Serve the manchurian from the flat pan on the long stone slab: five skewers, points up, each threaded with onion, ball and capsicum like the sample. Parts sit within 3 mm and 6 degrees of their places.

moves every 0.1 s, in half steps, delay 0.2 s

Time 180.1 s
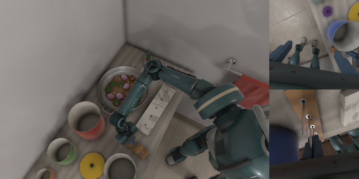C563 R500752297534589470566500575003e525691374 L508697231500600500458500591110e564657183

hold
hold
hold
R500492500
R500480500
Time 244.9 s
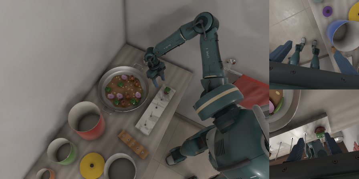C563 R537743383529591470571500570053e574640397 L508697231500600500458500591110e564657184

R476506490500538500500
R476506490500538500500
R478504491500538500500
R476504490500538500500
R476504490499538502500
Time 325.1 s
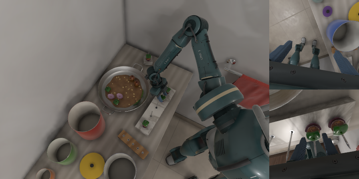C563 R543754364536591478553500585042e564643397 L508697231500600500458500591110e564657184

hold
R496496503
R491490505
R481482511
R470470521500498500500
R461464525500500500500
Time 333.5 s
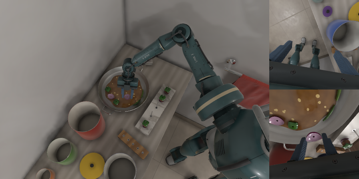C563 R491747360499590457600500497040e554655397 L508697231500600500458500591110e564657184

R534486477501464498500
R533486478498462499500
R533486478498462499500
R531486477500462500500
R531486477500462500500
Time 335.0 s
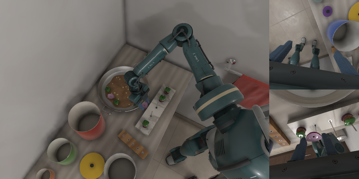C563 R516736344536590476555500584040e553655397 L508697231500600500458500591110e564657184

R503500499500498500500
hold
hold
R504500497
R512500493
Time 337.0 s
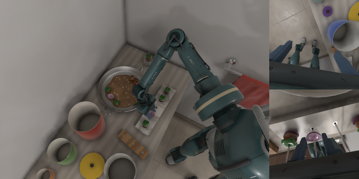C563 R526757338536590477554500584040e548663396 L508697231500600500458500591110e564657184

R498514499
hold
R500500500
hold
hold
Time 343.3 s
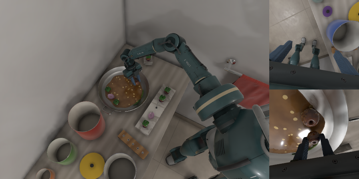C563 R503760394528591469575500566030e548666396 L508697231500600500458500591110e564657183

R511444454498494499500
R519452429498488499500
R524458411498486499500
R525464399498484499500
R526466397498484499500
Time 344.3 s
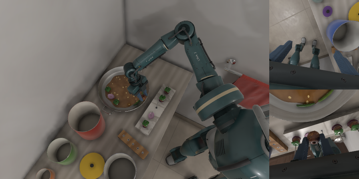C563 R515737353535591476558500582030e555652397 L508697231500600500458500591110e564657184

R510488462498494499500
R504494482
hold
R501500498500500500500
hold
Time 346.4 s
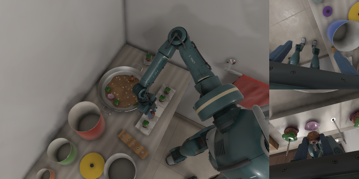C563 R527753338536591478553500585031e549661396 L508697231500600500458500591110e564657184

R498516499
R500508500
R500504500
hold
hold
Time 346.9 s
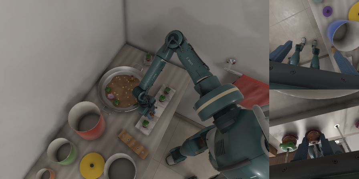C563 R526758338536591478553500585031e548664396 L508697231500600500458500591110e564657184

R500502500500500500510
R500502500500500500509
hold
hold
R497494501
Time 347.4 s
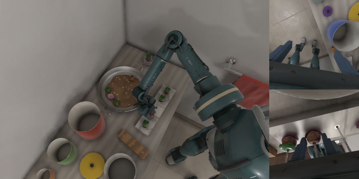C563 R526758338536591478553500585039e548664396 L508697231500600500458500591110e564657184

R493488505
R483476512
R471462517
R461452521
R454452526
R443462530
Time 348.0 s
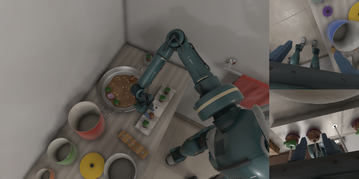C563 R522752341536591478553500585039e549661396 L508697231500600500458500591110e564657184

R430480534
R415500536
R405516538
R398526539502502501500
R396528540
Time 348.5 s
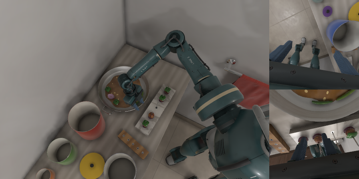C563 R503746350536590477553500585039e544670394 L508697231500600500458500591110e564657184

R400528540
R411524536e443560443
R428520529e447538445
R450514520
R471508513
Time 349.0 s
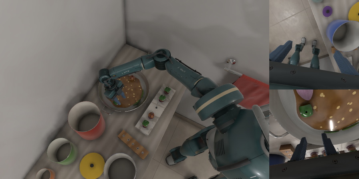C563 R478752359536590476554500584039e530687381 L508697231500600500458500591110e564657183

R488504505
hold
hold
R499508502
R499518502
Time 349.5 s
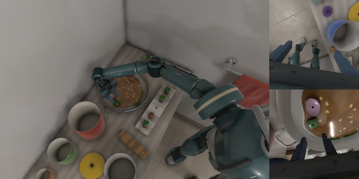C563 R473754361536590477554500584039e527689378 L508697231500600500458500591110e564657184

R499532502502502501500
R499542502
R500546500
R500542500
R500530500
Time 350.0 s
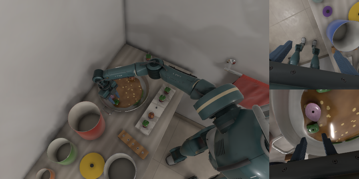C563 R472761362535591477555500584039e526692375 L508697231500600500458500591110e564657184

R499518502
hold
R502502501
hold
R500500500500502500497
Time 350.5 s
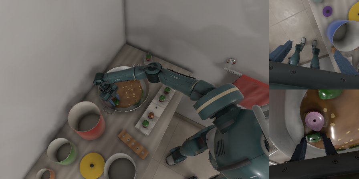C563 R472767362535591477555500584039e525694373 L508697231500600500458500591110e564657184

R500500500500502500496
hold
R500500500500500500497
hold
R500500500500500500497
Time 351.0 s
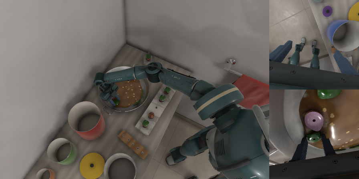C563 R473767362535591477556500583033e525694373 L508697231500600500458500591110e564657184

hold
hold
R500500500500500500496
R500500500500500500509
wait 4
R500492500
R500480500
R501462498
R504448495
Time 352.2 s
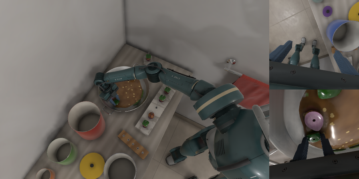C563 R473766362535591477556500583032e526693374 L508697231500600500458500591110e564657184

R518444491
R536444486
R558452477498498499500
R576458468
R587462463
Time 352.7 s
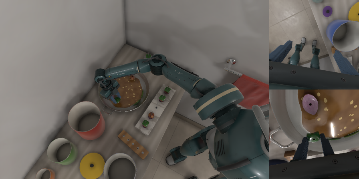C563 R478752360534591478555500583032e533684385 L508697231500600500458500591110e564657184

R593462461
R594464459497498496500
R591466460
R587468465
R575470470498500499500
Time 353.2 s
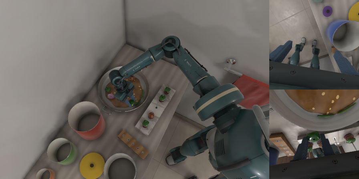C563 R501742350536591478553499585032e547665395 L508697231500600500458500591110e564657184

R554478477
R534488485
R517494493
hold
hold
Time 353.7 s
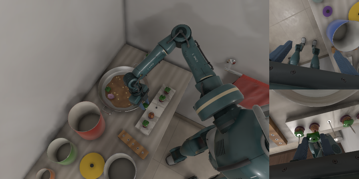C563 R517736344536591478553499585032e553656397 L508697231500600500458500591110e564657184

hold
hold
R504500497
R512500493
R522502486
R532502480
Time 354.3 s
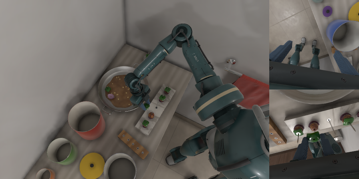C563 R518736343536591478553499585032e553655397 L508697231500600500458500591110e564657184

R535504479
R529508481497500501500
R520514487
R512518493
R506524496
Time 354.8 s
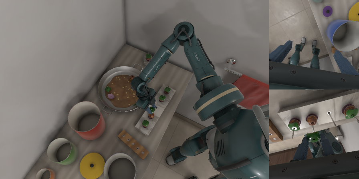C563 R526738338536591477553500585032e555653397 L508697231500600500458500591110e564657184

R500532500
R497542501
R499546502502498501500
R497544501
R497536501
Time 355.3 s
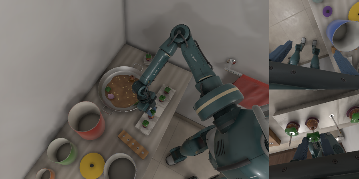C563 R526748338536591478553500585032e551658397 L508697231500600500458500591110e564657184

R500524500
R500514500
R500506500
hold
hold
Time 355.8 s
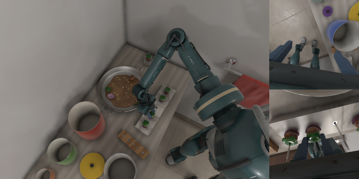C563 R526754338536591478553500585032e549661396 L508697231500600500458500591110e564657184

R500500500500500500510
R500500500500500500506
hold
hold
R500498500
R494494504
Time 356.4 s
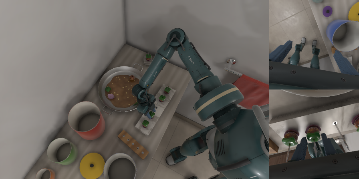C563 R526754338536591478553500585038e549661396 L508697231500600500458500591110e564657184

R487486509
R474474516
R464464523498502499516
R458462526498506499500
R455468527501512498500
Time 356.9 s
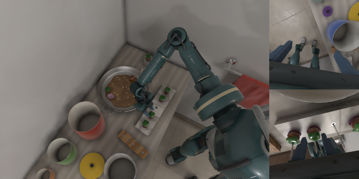C563 R521748341536591477553501585038e550659396 L508697231500600500458500591110e564657184

R452482525503520499500
R453494524500526500500
R453504524500532500500
R453508524502536501500
R454510522502538501500
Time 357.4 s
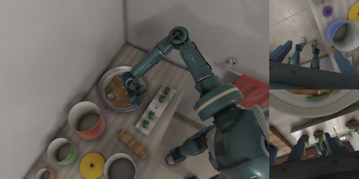C563 R508744348531590470569500572054e550659396 L508697231500600500458500591110e564657184

R454512522499538502500
R451512523499538502500
R453510524500538500500
R453510524502536501500
R453510524502536501500
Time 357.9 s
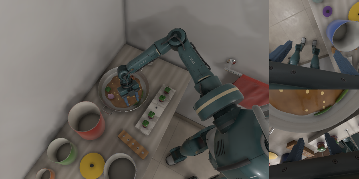C563 R495747354519590461590500544054e549662396 L508697231500600500458500591110e564657184

R451510523502538501500
R451510523500538500500
R453510524499536502500
R453510524501538503500
R452510525502538501500
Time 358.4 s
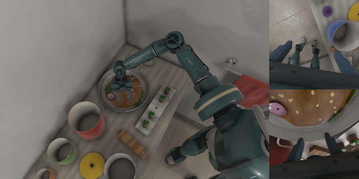C563 R481750361503590457600500507054e546666395 L508697231500600500458500591110e564657184

R450510524502538501500
R450510524499538502500
R452510525499536502500
R455510523502534501500
R461508521502530501500
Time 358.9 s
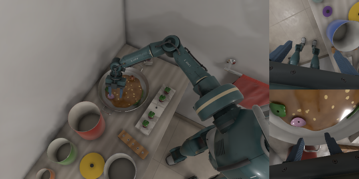C563 R469752367490590458597499475054e544671394 L508697231500600500458500591110e564657184

R472504515502522501500
R482504509500514500500
R491502505
hold
hold
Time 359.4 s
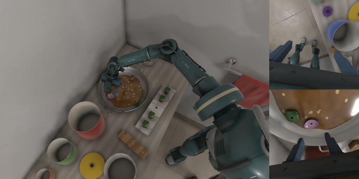C563 R462754370483591461591499458054e542675392 L508697231500600500458500591110e564657184

hold
R500508500
R500516500502502501500
R500532500
R502542501
R502544501
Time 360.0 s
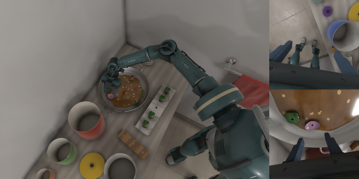C563 R462757370482591462590500457054e541676392 L508697231500600500458500591110e564657184

R500540500
R500530500
R500518500
R500506500
R500502500
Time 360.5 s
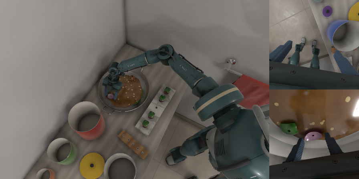C563 R462767370482591462590500457054e539682390 L508697231500600500458500591110e564657184

hold
R500500500501500503497
R500500500499500502496
R500500500500500500500
R500500500500500500497
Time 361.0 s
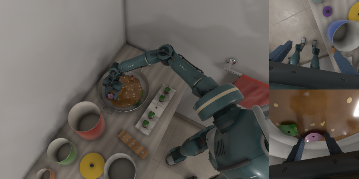C563 R462767370481590462590501457050e540681390 L508697231500600500458500591110e564657184

hold
R502500501500500500497
hold
R500500500
hold
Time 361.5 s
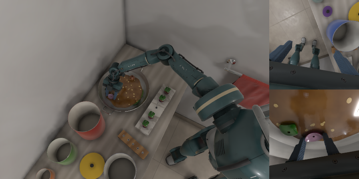C563 R463767370481591462590501457044e540681390 L508697231500600500458500591110e564657184

R500500500500500500497
R500500500500500500496
hold
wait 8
R500490500
R500480500
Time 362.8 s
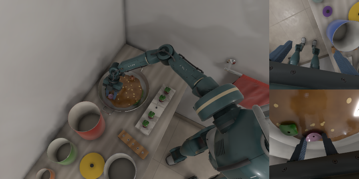C563 R463767370481591462590501457041e540681390 L508697231500600500458500591110e564657184

R500462500
R503450499
R511446496500492500500
R521452493499484497500
R537462489499476497500
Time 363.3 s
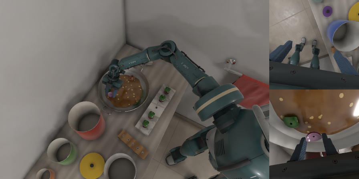C563 R464757370482591462591501459041e542675393 L508697231500600500458500591110e564657184

R546474487500470500500
R553482488500466500500
R555484487498464499500
R555486487499464497500
R555486487499464497500
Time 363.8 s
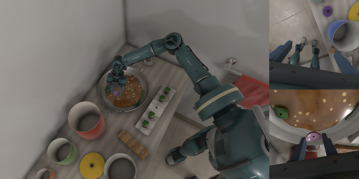C563 R477749367495591458599501490041e547665395 L508697231500600500458500591110e564657184

R555486487499464497500
R557486488500462500500e517480506
R555484487500462500500
R555484487498464499500
R557486488499464497500
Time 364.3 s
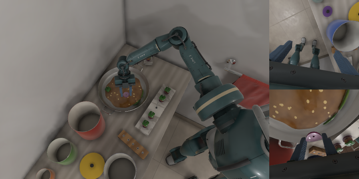C563 R491745364508591459598501521041e552658397 L508697231500600500458500591110e564657184

R554486489501464498500
R554484489501462498500
R554484489499462497500
R554484489498464499500
R554484489500464500500
